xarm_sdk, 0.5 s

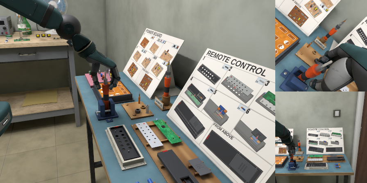R 508 166 133, -3 -1 -100, 95 32 -3, 29, tips 16 27 124, 25 72 126, 7 69 126. Base. Camera 614 -569 431, 2 92 -40, 100 -1 2
arm.set_servo_cartesian([508.3, 165.8, 132.7, -178.2, 0.0, 108.4])
arm.set_gripper_position(255)
arm.move_thumb(16.2, 26.6, 124.4)
arm.move_index(25.0, 71.9, 126.1)
arm.move_middle(6.6, 68.7, 125.6)
base.move(0.0, 0.0, 0.0)

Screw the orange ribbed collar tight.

arm.set_servo_cartesian([511.8, 180.1, 130.0, -179.0, 9.0, 123.2])
arm.set_gripper_position(232)
arm.move_thumb(16.2, 26.3, 124.6)
arm.move_index(23.6, 66.7, 125.1)
arm.move_middle(6.4, 68.0, 124.7)
base.move(-0.1, 0.0, -0.1)
